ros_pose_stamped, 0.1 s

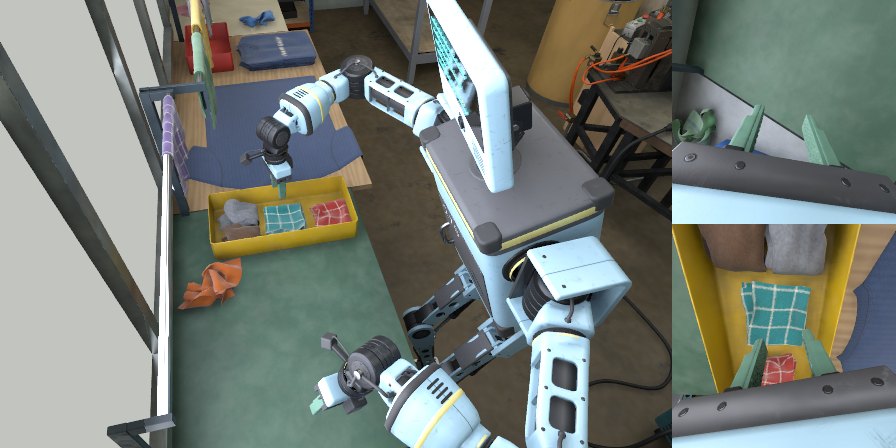R 499 -391 135, 1 0 -100, 27 -96 0, 45. L 487 277 163, 38 -8 -92, -90 -25 -35, 49. Base. Camera 556 603 1086, -15 -65 -75, -98 22 2
right_pose: {position: {x: 0.4988, y: -0.3909, z: 0.1348}, orientation: {x: 0.991, y: 0.135, z: 0.006, w: 0.001}}
right_gripper: {position: 0.0446}
left_pose: {position: {x: 0.4865, y: 0.2774, z: 0.1630}, orientation: {x: -0.772, y: 0.605, z: -0.175, w: 0.087}}
left_gripper: {position: 0.0486}
base: {forward: 0.0000, left: 0.0000, turn_left: 0.000}

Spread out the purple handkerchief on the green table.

right_pose: {position: {x: 0.4982, y: -0.3747, z: 0.1348}, orientation: {x: 0.990, y: 0.139, z: 0.003, w: -0.001}}
left_pose: {position: {x: 0.4865, y: 0.2773, z: 0.1633}, orientation: {x: -0.772, y: 0.605, z: -0.175, w: 0.087}}
base: {forward: 0.0018, left: -0.0126, turn_left: -0.003}
